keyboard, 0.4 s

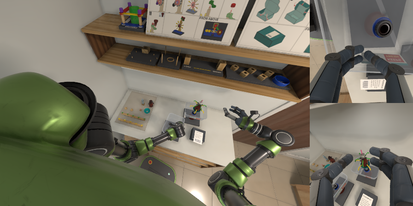R 466 564 324, -19 34 92, 98 12 16, 32, tips 0 -25 145, 12 24 147, -12 24 147. L 192 904 292, 1 100 1, 45 -1 89, 0, tips 0 14 146, 12 -4 146, -12 -3 146. Base. Camera 1060, 0 83 55, 100 0 0

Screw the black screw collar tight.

L> d6 w2 q5 x1 thumb 0 -4 0
